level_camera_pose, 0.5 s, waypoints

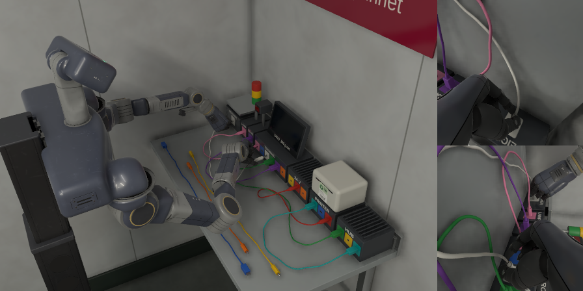R 84 1052 1404, 64 71 29, -42 0 91, 5, tips 15 32 124, 16 61 126, 7 44 74, -10 40 65, -22 39 59. L -19 1047 1685, 46 46 76, -33 -70 63, 0, tips 16 -37 124, 16 -56 125, 6 -44 68, -10 -41 61, -21 -40 55. Base. Camera 1091, -3 57 82, 100 5 0
R521763601564571529458500591005t500500500i500500500m500500500r500500500l500500500 L495762671546546576467430563000t500500500i500500500m500500500r500500500l500500500 B500500500

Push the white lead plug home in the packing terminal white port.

R521762602564571529458500591000t500505500i501494500 Lt501495499i500503499m500500501
